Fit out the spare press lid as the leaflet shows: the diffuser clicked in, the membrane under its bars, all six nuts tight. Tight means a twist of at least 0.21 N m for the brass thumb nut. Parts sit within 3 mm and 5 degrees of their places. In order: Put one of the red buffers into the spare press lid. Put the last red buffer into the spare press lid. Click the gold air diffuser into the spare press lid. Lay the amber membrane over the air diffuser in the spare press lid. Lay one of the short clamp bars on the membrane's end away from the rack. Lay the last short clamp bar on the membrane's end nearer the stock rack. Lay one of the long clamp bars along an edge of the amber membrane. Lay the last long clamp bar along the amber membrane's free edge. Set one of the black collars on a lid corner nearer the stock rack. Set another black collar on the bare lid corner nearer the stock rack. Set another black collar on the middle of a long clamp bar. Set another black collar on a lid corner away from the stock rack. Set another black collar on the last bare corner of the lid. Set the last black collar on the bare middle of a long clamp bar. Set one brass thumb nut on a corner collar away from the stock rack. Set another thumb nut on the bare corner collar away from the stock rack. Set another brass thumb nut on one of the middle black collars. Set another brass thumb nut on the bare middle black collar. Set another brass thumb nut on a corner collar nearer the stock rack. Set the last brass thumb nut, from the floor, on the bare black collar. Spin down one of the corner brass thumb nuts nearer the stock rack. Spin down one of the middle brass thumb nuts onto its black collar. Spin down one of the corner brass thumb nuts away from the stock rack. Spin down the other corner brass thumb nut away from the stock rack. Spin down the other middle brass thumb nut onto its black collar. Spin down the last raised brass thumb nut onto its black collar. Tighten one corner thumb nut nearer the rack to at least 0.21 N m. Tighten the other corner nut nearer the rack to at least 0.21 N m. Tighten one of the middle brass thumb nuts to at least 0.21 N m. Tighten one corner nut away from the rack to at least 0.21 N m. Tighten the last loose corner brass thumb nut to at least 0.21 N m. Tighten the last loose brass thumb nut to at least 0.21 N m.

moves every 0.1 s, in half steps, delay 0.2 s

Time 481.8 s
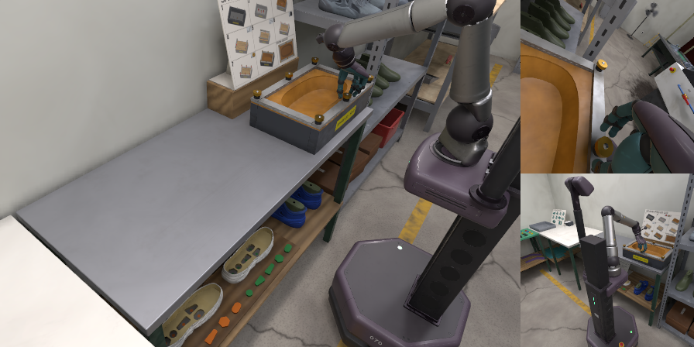C540 R582640528500600500587500550039t515519624i524574625m506574625r490541563l479539559e616547458

R507498499500494500500
R507498499500464500500
R506498498500430500500
R503498497500406500500
R503498497501398502500
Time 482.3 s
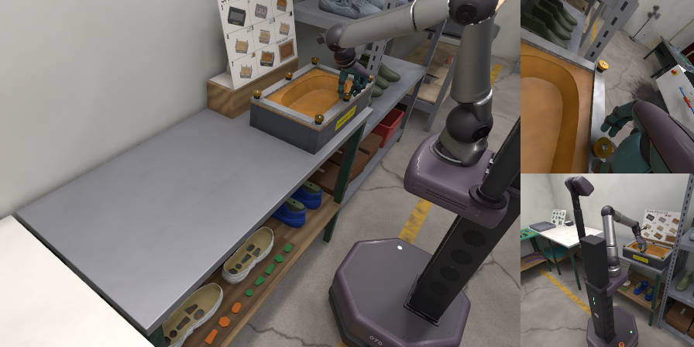C540 R583640528500600500583500555039t515519624i524574625m506574625r490541566l479539560e619546457

R502500499501396502500
R502500499501402502500
R503500497500432500500
R503498497500466500500
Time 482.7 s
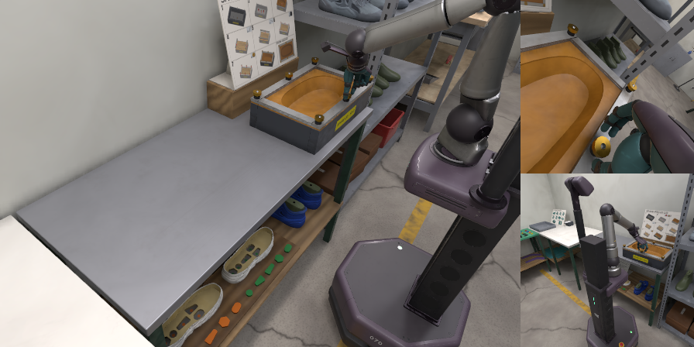C540 R583640528500600500538500592039t515519624i524574625m506574625r490541566l479539560e637540459

hold
R501500502
hold
hold
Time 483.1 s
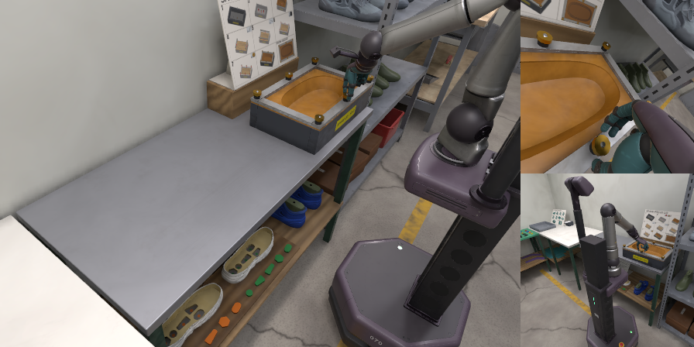C540 R583640527500600500509500600039t515519624i524574625m506574625r490541566l479539560e647538462

R501502502
R500504503t500505500i500496500m500495500
R498504501500502500500
R498502501500504500500t500505500i500496500m500495500
R500500500501506502500t500504500i500496500m500495500
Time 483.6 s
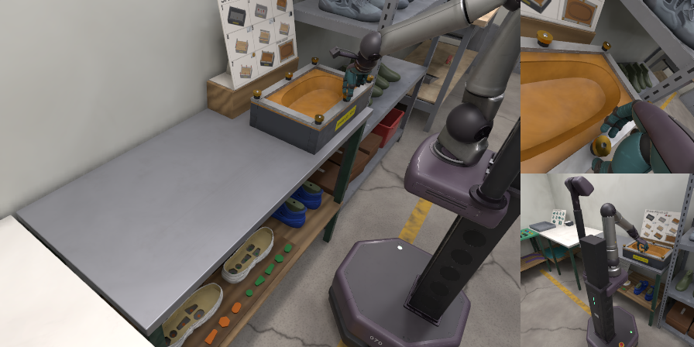C540 R583640528500600500509500600034t515522624i524572625m506571625r490541566l479539560e646538462

R501500502501508502500t500504500i500496500m500495500
R501500502500508500500t500499500i500496500m500495500
R501500502500508500500i500496500m500495500
R501500502500508500500i500495500m501500500
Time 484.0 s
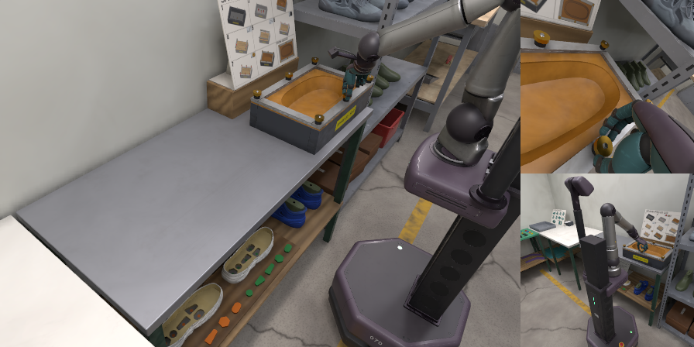C540 R583641528500600500513500599026t515525625i524566625m506565625r490541566l479539560e644538462

R503500500498510501500i500495500
R503500500498524501500t501507499i500498500m500497499
R503500500500540500500t502519495i499493497m499490496r500500498l500501498
R502498499500550500500t502520494i498491496m499490496r500500497l501500497
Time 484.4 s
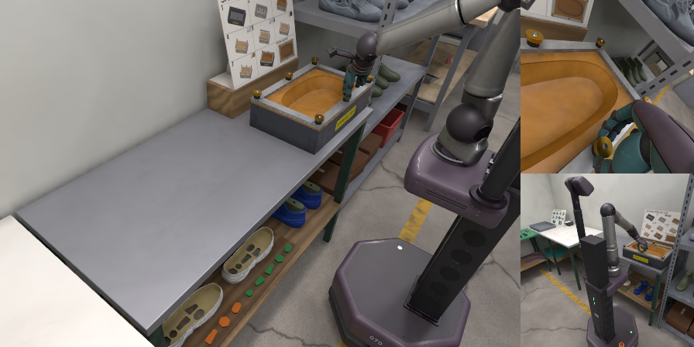C540 R583641528500600500519500598025t515524625i524563626m507565625r490541566l479539560e643539461

R500498500500554500500t503523493i498489496m500490496l501500497e435516479
R501498502500556500500t506526492i498488496m500488495r500500497l501500497
R501498502500558500500t508529490i498487495m499486494r500500497
R501498502500558500500t511533487i497486494m499483492l500500498
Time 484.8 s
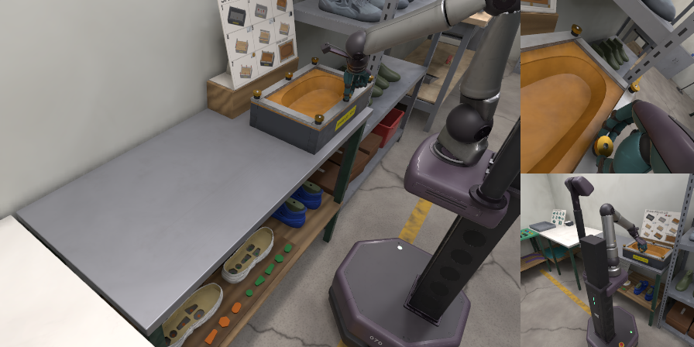C540 R583641528499600500547500588020t510527624i524561625m507563625r491540563l479539557e634540459

R501498502499554498500t514536485i497485494m499481491r499500497l500500498
R503498500499538498500t516537484i497484494m498480490l500500498
Rt519537484m497479490r500501497l500501498
Rt521537483m498478489r500501498
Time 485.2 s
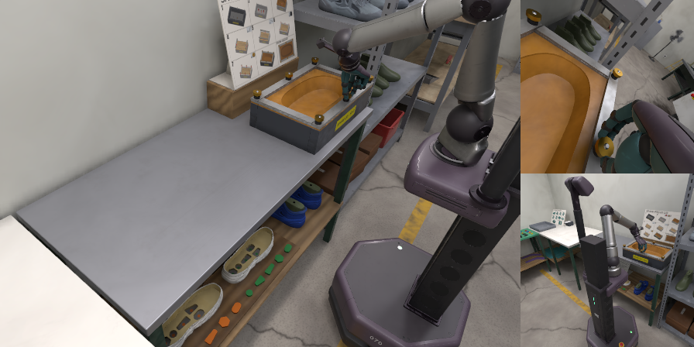C540 R583641528500600500573500568018t504528623i524559624m508563625r490540559l479539554e623544456

hold
Rt521537483i495484493r500501499l500501499
R500498503500504503500
R498498504500520503500t522537482m494478488r500501499l500501499
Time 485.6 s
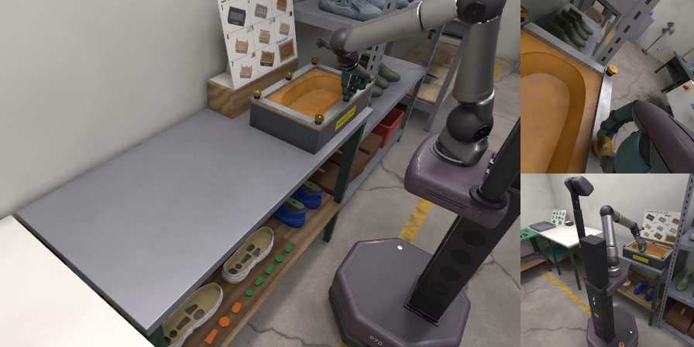C540 R583641528501600500577500564017t506529623i526560624m511563625r490541557l479540552e620545456

R498498504498536501500
R498498504500532500500t524538482m494477488r499501499
hold
hold
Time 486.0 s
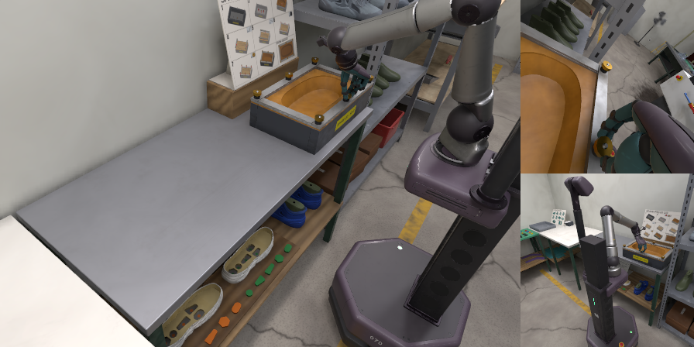C540 R583641528500600500584500554018t506528623i525560625m511563625r490542556l478542551e618546456

R503498500t513538482m500478489
R500498497498502501500t491523489i497487494m502482491
Rt490512495i497484494m500482492
hold
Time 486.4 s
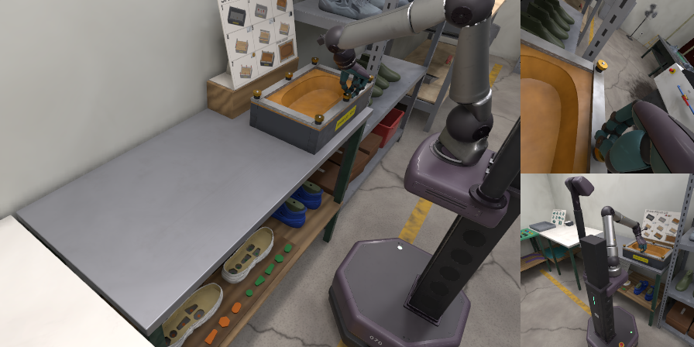C540 R584641529501600500587500550000t531553614i523556623m505558624r490543556l478542551e615548457

Rt494512494
R491498492t493503499i500492497m496489494r500499502l500499501
R491496492t491483506i502507501m497503499r500499504l501498505
Rt489469508i502515501m499514500r500498508
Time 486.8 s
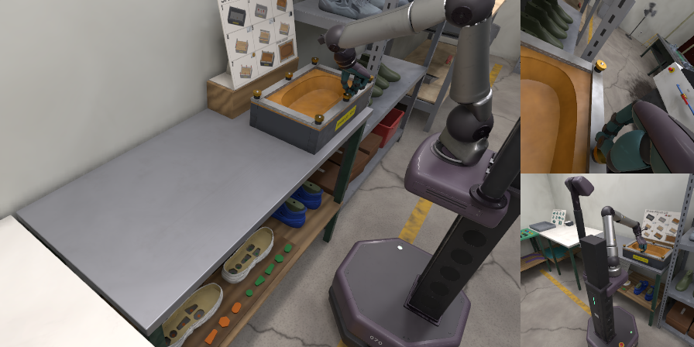C540 R584641529500600500587500549000t528552617i521556624m510557625r490543556l478542551e615548457

R492496491t488465508i501516501m500516500r500499505l501499507
R494496490t486460508m498513501
R491496487t483455507m498505501r500500502l500500502
Rt481451506l500500501
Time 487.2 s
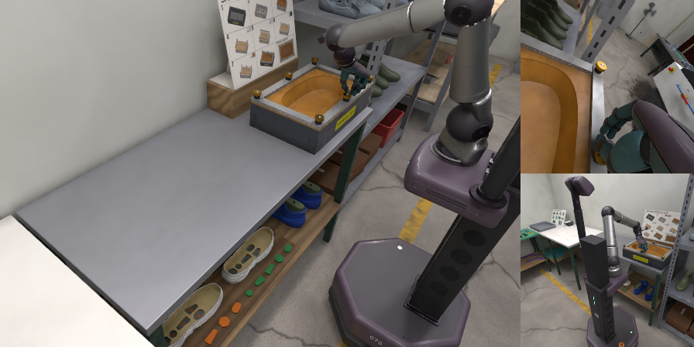C540 R584640530500600500588500548009t527548617i523571625m508572625r490540563l479539558e615547457

Rt479449504r500500502
Rt477450502r500500502
Rt477462498
Rt501508501
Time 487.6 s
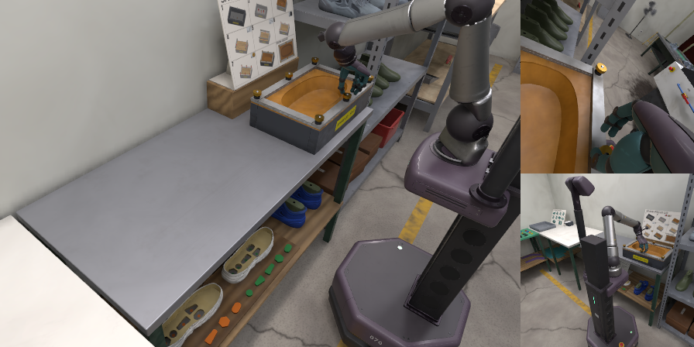C540 R583640529500600500587501549046t515513625i523574625m506574626r490540565l478539560e616547457

Rt510520503
R504498502t511521502
R504498502t506512500
R505498503
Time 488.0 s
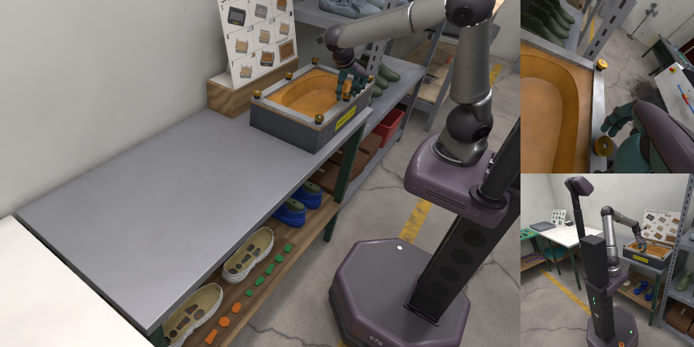C540 R582640528500600500587500550048t511511624i523574625m506574626r490540566l478539560e616547457

R505498503
hold
hold
hold
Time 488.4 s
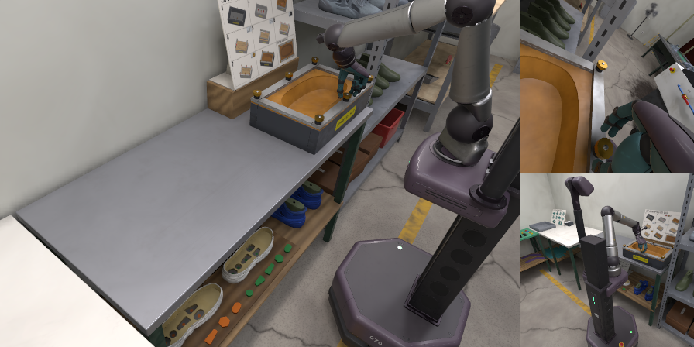C540 R583640528500600500587500550040t515519624i523574625m506574626r490540566l478539560e616547457

R503498497
R505498496500494500500
R505498496500464500500
R505500496500430500500
R503500497501408502500
R503498497501398502500
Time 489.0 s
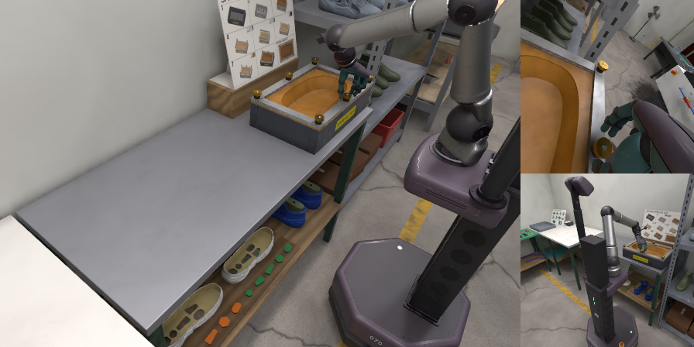C540 R583640528500600500583500555040t515519624i523574625m506574626r490540566l478539560e618546457

R503498500501396502500
R502498499500402500500
R503500497500432500500
R502500499
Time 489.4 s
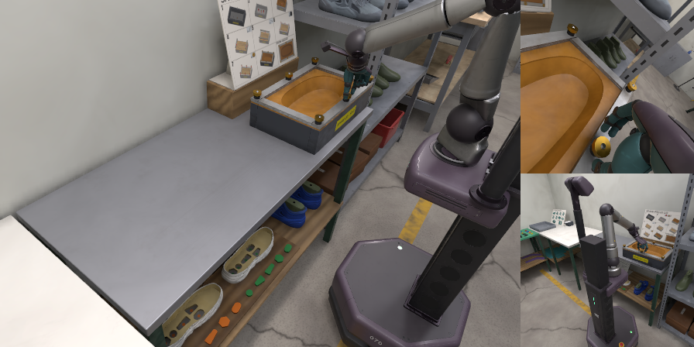C540 R583640528500600500538500592040t515519624i523574625m506574626r490540566l478539560e637540459

R502500499501488502500
hold
hold
hold
